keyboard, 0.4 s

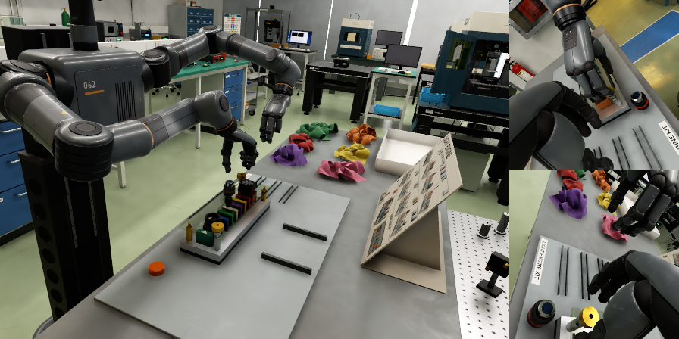R -20 413 964, 0 100 0, 78 0 63, 49, tips 17 14 123, 27 80 125, 6 80 125, -13 40 67. L 73 356 1092, 0 100 0, 29 0 96, 38, tips 17 -19 123, 26 -74 124, 6 -74 125, -13 -40 67. Base. Camera 545, 3 40 92, 100 -7 0

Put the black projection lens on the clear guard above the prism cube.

R> a9 f9 w14 q16
